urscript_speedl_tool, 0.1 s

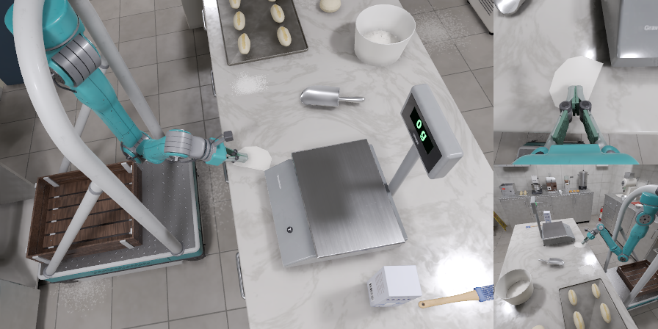R -115 1008 564, 72 68 14, 19 0 -98, 0. Camera 1930, -9 88 47, 99 10 0

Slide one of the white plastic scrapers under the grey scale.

speedl(in_tool([-0.041, 0.058, -0.042, 0.00, 0.00, 0.00]), a=5)
rq_move(255)
